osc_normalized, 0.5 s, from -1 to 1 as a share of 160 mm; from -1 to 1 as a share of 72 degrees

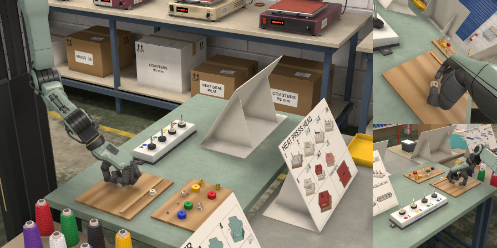R 510 -96 13, -1 0 -100, 94 34 0, 14, tips 22 33 129, 23 80 131, 8 52 89, -13 49 80. Base. Camera 1587 -1248 988, -52 74 -43, 82 57 -2

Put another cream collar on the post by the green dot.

[0.002, 0.000, -0.015, 0.000, 0.000, 0.000, 0.89, 0.000, 0.034, 0.000, 0.006, -0.028, 0.000, 0.000, 0.000, 0.000, 0.000, 0.000, 0.000, 0.000, 0.000, 0.000]
